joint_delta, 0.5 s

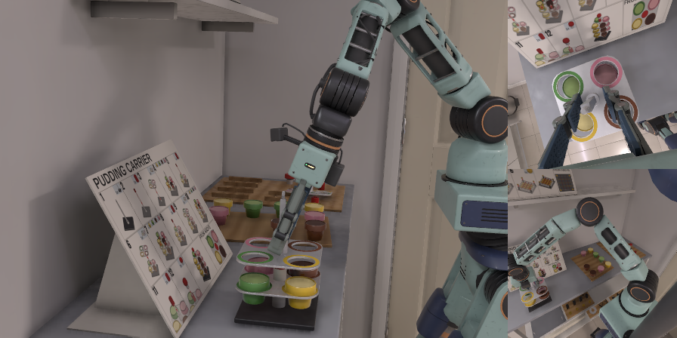R joints -22 42 43 95 -58 56 97, 446 401 143, 34 -4 -94, -12 -99 0, 42. Torso joints 407. Base. Camera 368 1407 474, 13 -97 -20, -99 -14 3

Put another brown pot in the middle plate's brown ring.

R495465514530523508514500 B500500500
